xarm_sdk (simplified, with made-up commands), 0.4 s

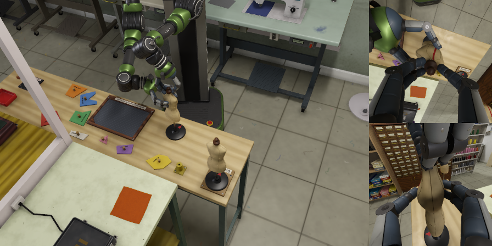R 689 -25 240, 61 77 -17, 78 -62 0, 43, tips 0 -31 145, 12 29 147, -12 29 146. L 695 -25 307, -1 0 -100, 21 98 -1, 22, tips 0 22 145, 12 -18 147, -12 -16 146. Base. Camera 1709 183 1338, -62 -10 -78, -5 100 -8
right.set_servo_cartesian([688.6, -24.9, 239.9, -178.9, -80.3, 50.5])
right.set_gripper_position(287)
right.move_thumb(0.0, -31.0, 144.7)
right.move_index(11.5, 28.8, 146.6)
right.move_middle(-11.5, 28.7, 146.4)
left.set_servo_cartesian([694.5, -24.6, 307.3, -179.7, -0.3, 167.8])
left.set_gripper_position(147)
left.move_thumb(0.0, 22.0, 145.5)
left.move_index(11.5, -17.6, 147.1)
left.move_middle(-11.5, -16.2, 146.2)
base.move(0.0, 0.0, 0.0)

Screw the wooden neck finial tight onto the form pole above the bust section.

right.set_servo_cartesian([687.9, -25.1, 239.0, -178.7, -80.2, 50.3])
right.set_gripper_position(187)
right.move_thumb(0.0, 3.2, 131.6)
right.move_index(11.5, 1.3, 137.2)
right.move_middle(-11.5, 2.4, 138.0)
left.set_servo_cartesian([694.2, -23.3, 308.3, -179.8, -0.5, 126.0])
left.set_gripper_position(0)
left.move_thumb(0.0, -11.6, 128.4)
left.move_index(11.5, 7.1, 135.0)
left.move_middle(-11.5, 7.1, 135.4)
base.move(-0.1, -0.1, 0.0)
